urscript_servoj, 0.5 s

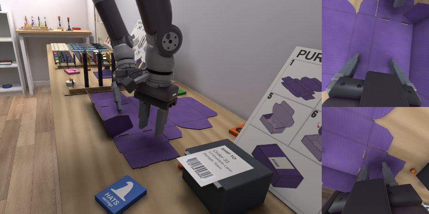R joints -4 56 12 88 9 26 -35, 477 -142 43, -5 6 -100, 52 -85 -8, 40. L joints -2 58 30 68 59 38 -139, 497 54 20, 1 -53 -85, -100 -2 0, 90. Torso joints 812. Base. Camera 267 -589 318, 42 81 -40, 90 -44 6
servoj([-0.0756, 0.9767, 0.2152, 1.5431, 0.1514, 0.4607, -0.6122]) # right
rq_move(147) # right
servoj([-0.0362, 1.0088, 0.5215, 1.1899, 1.0273, 0.6707, -2.4220]) # left
rq_move(12) # left
set_torso([0.812])
set_base([0.000, 0.000, 0.0000])

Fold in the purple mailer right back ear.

servoj([-0.0986, 1.1847, 0.1092, 1.2585, 0.1111, 0.5997, -0.0118]) # right
rq_move(39) # right
servoj([-0.0440, 1.0499, 0.5149, 1.1635, 1.0167, 0.6674, -2.4169]) # left
rq_move(11) # left
set_torso([0.811])
set_base([0.000, 0.000, 0.0002])
